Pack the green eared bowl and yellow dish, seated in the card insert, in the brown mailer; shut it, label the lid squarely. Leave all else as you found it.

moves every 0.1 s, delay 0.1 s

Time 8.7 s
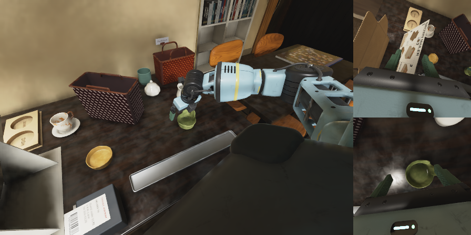C546 R509626378482595527582499558110e589558337 L386538274463577552582500558055e382524177 E460547

R512530496497500500500
R504535494
R497533493e496507500
R498512500
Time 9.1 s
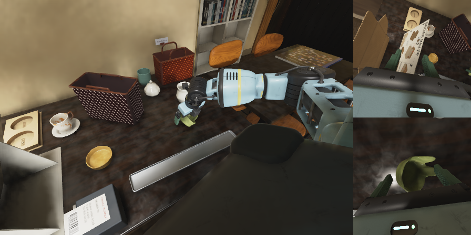C546 R513636377484595526581498558110e590561336 L386538274463577552582500558055e382523177 E460547

R500503499
hold
hold
hold
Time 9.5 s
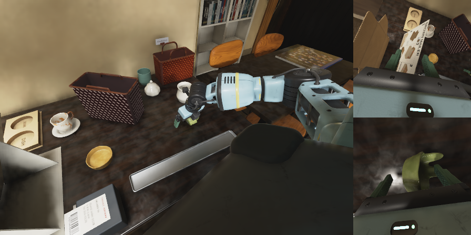C546 R513638377482595525582500558110e590561336 L386538274463577552582500558055e382524177 E460547

R500500500
hold
hold
hold
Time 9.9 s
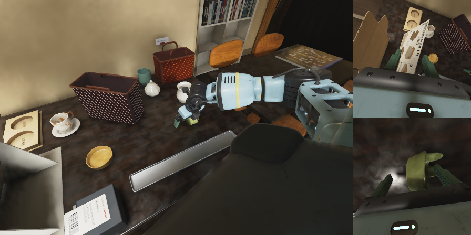C546 R513638377482595525582500558110e590561336 L386538274463577552582500558055e382524177 E460547

R500494500
R500486501
R500479503
R500477507
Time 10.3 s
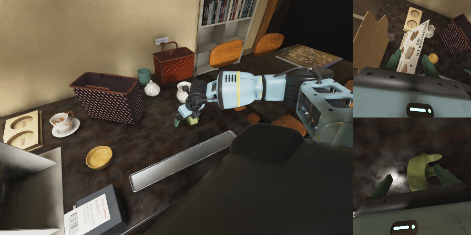C546 R513635377482595525582500558110e590560336 L386538274463577552582500558055e382524177 E460547

R501488517
R502504523
R501515518
R500519509
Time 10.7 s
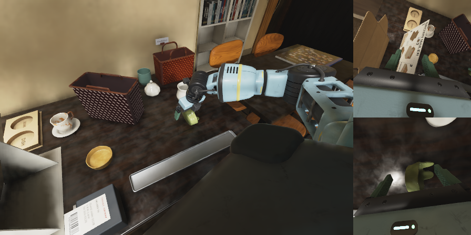C546 R513631385482595525582500558110e588560337 L386538274463577552582500558055e382524177 E460547

R500517503
R500512501
hold
R500502499
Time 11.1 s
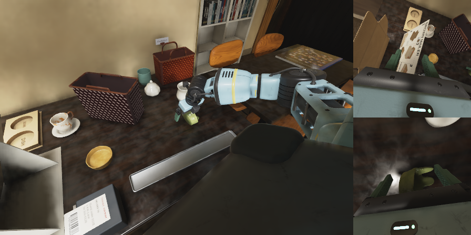C546 R513637386482595525582500558110e587562337 L386538274463577552582500558055e382524177 E460547

hold
hold
hold
R500494500
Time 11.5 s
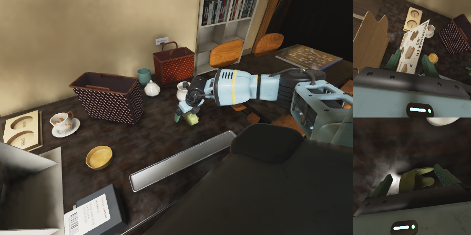C546 R513638386482595525582500558110e587562337 L386538274463577552582500558055e382524177 E460547

R500486500
R502479499
R505478495
R511490488
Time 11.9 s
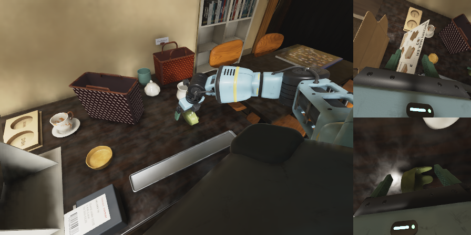C546 R514631385482595525582500558110e590559337 L386538274463577552582500558055e382524177 E460547

R516505483
R512516487
R506519494
R502517498
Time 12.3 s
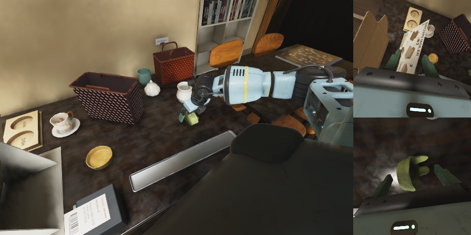C546 R519633380482595525582500558110e594558335 L386538274463577552582500558055e382524177 E460547

R500512500e497501501
R500507500
hold
hold
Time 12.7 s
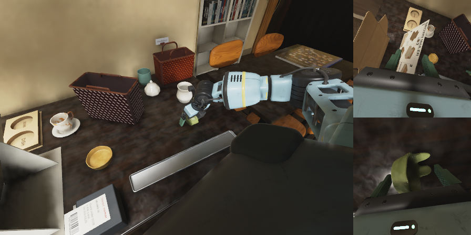C546 R519638380482595525582500558110e594560335 L386539274463577552582500558055e382524177 E460547

hold
hold
R500490500
R500479500
R499468500
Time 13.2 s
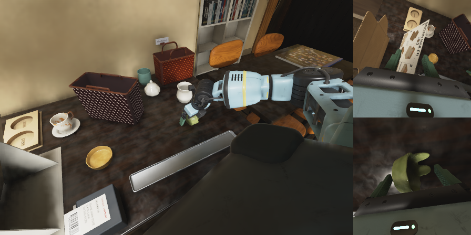C546 R519634380482595525582500558110e595558334 L386539274463577552582500558055e382524177 E460547

R500462500
R502461501501495502500
R504466502501490503500
R505478503502487504500
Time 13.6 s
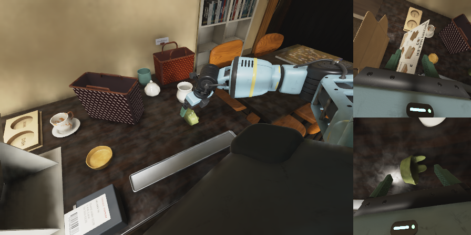C546 R520620380479594525579501562110e598554334 L386539274463577552582500558055e382524177 E460547

R506490503503484505500
R507497503503483506500
R507499502503483506500
R507499501503483506500
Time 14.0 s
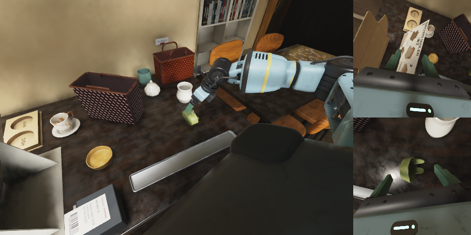C546 R523615381465591523559503581110e606551329 L386539274463577552582500558055e382524177 E460547

R507499502503483506500
R507500502502483506500
R506500502502483506500
R506500502502483507500
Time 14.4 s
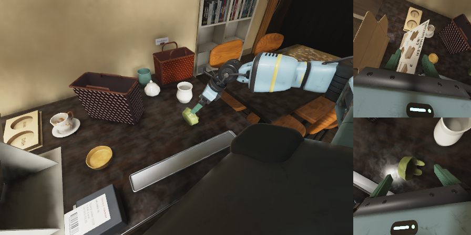C546 R525615382453587517539504592110e609549327 L386539274463577552582500558055e382524177 E460547

R505501502502483507500
R504503502502483507500
R503504501501483507500
R503504501500483507500
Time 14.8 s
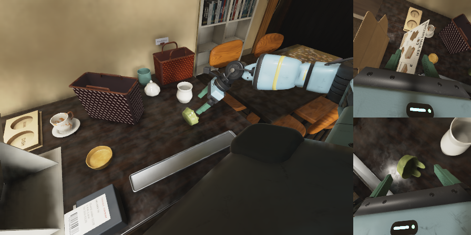C546 R528616383440580504512504599110e610550326 L386539274463577552582500558055e382524177 E460547

R502504502500483508500
R502506502500483508500
R500506502499483508500e483509511
R500507502499483507500e481511510
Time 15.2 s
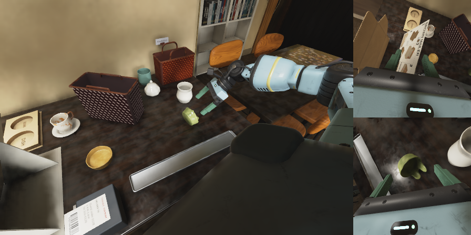C546 R528618384432572487486504599110e605554329 L386539274463577552582500558055e382524177 E460547

R500507503499484507500e478515511
R501509502498484508500
R500508502498483508500
R500508502498483507500
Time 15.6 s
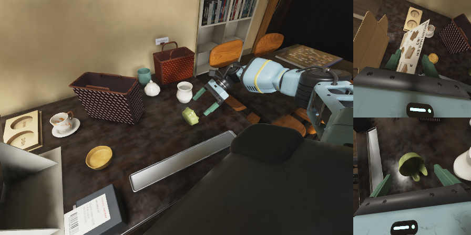C546 R529620385429565471464503593110e597559333 L386538274463577552582500558055e382524177 E460547

R500507502498484507500
R500506502498488506500
R500504501499491504500
R500502500499495502500
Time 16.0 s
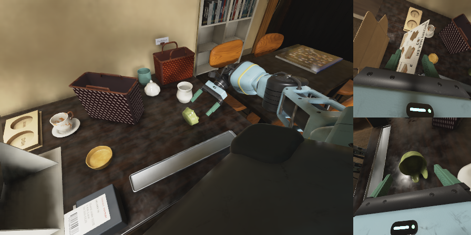C546 R529623386431557455446500584110e579567338 L386538274463577552582500558055e382524177 E460547

hold
hold
hold
hold
R495505497
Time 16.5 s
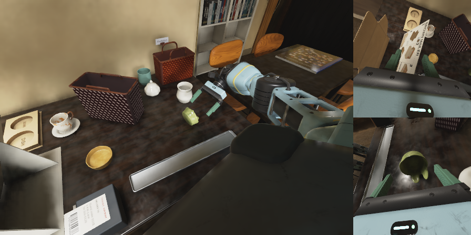C546 R529624386432556453443500582110e572568339 L386538274463577552582500558055e382524177 E460547

R490510494
R485515490500499500500
R482518488
R482517488
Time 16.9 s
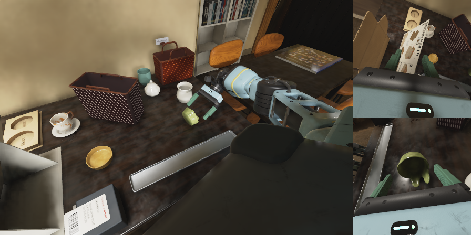C546 R524629382432556452442501582110e573570338 L386538274463577552582500558055e382524177 E460547

R484514489
R488510491
R492508494
R496504497
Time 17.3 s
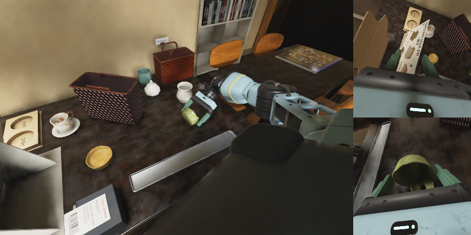C546 R517635378432556452443501582110e575573337 L386538274463577552582500558055e382524177 E460547

R498501499
hold
R500500500501500500460
R500500500501500500460
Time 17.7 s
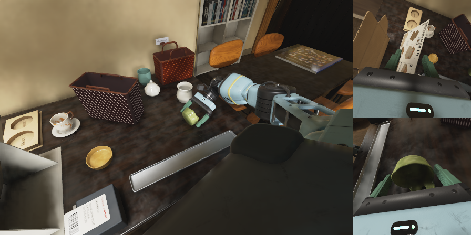C546 R517635377432556452443500582103e575573337 L386538274463577552582500558055e382524177 E460547

R501500500500500500460
R501500500500500500460
R500500500500500500490
R500500500500500500490
R500500500500500500490
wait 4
R500499500
R500493500
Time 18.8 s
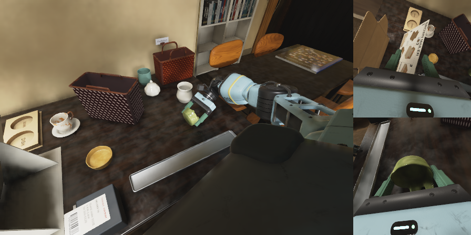C546 R517635377432556452443500582092e576573337 L386538274463577552582500558055e382524177 E460547

R500486501
R500479501500502496500
R498478500500505492500
R498486499501508489500
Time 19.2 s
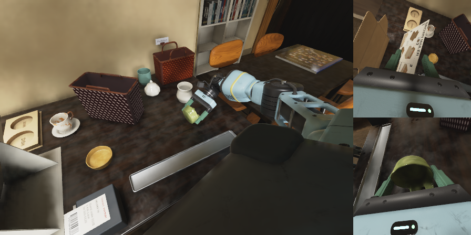C546 R517628378434559454444503583092e582568337 L386538274463577552582500558055e382524177 E460547

R498498499501510487500
R498504500501510485500
R498505500501510485500e505487502
R498504499501510485500
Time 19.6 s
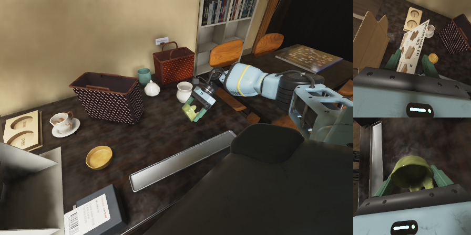C546 R515628377442572464458512590092e588562337 L386538274463577552582500558055e382524177 E460547

R498503499501510485500
R499504499501510485500
R499503500501510485500
R499503499501510484500
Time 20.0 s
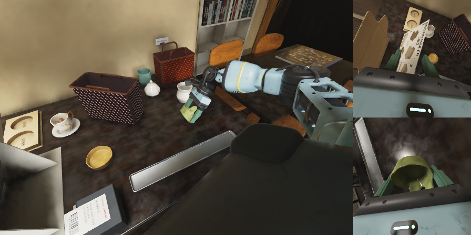C546 R515630377455585472476518595092e587559338 L386539274463577552582500558055e382524177 E460547

R499503499501510484500
R499503499501510485500
R499503499501510485500
R499503498501510484500
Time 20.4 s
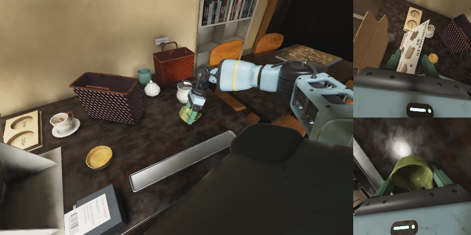C546 R514631376472594479496521598092e583557339 L386539274463577552582500558055e382524177 E460547

R499503498501511484500
R498502498501511485500
R499502498501510485500
R499501499501510485500
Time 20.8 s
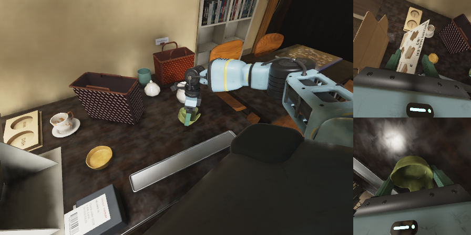C546 R514633375491598483516519597092e576556341 L386539274463577552582500558055e382524177 E460547

R500502498501510484500
R499501498501510484500
R499502497501510485500
R499501497502510485500
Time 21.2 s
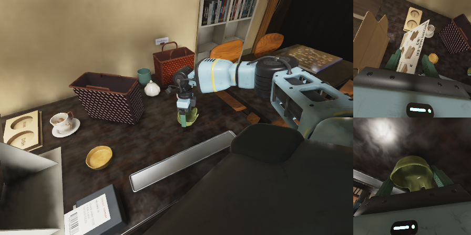C546 R513634374510598483532513594092e568556343 L386539274463577552582500558055e382524177 E460547

R499501497501509485500
R499500498501507488500
R500500499501506491500
hold
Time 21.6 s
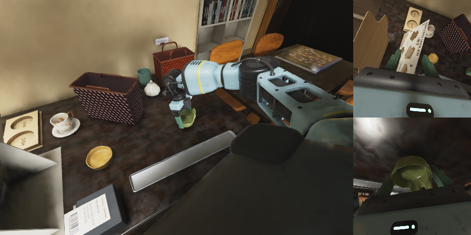C546 R513635373528594482546503589092e558557343 L386539274463577552582500558055e382524177 E460547

R499500499
hold
R500500500
hold
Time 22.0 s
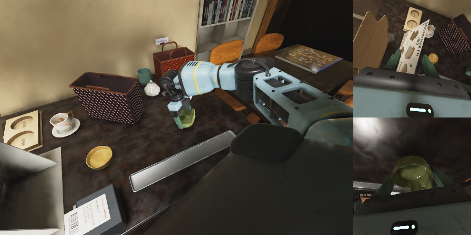C546 R513635373531593481549501587092e556557343 L386539274463577552582500558055e382524177 E460547

hold
R500499500500500499500
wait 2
R500504500
R500508500
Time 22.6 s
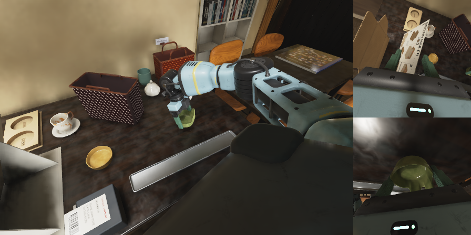C546 R513635373532593481549501587092e555558343 L386539274463577552582500558055e382524177 E460547

R500512500
R500513500
R500511499
R500506499
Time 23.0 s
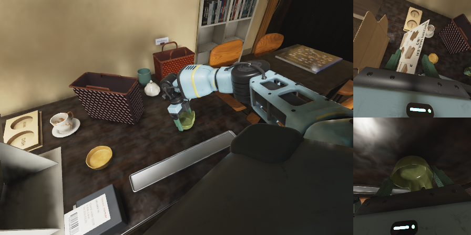C546 R513640373532593481549501587092e554560342 L386539274463577552582500558055e382524177 E460547

R500502500
R500501500500500500518
hold
R500500500
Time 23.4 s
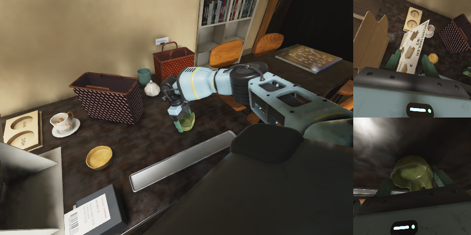C546 R513642373532593481549501587108e553561342 L386539274463577552582500558055e382524177 E460547

hold
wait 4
R500500500500500501500
R500500500502500504500
R499500501504500507500e516493502
